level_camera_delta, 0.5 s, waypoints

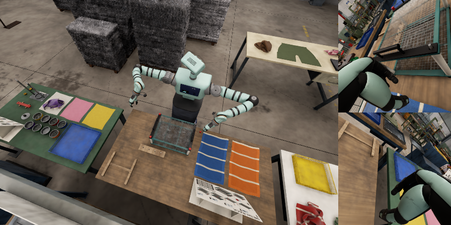R -296 1037 725, 0 100 -1, -77 0 -64, 21, tips 13 16 105, 13 63 105, 5 37 62. L 362 1135 527, 0 100 0, 86 0 51, 17, tips 12 -19 104, 13 -61 105, 5 -37 62. Base. Camera 2125, 2 85 53, 100 -2 0

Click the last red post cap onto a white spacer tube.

R500500500500500500501t500500500i500500500m500500500 L502646560500500500501t500500500i500500500m500500500 B500500500
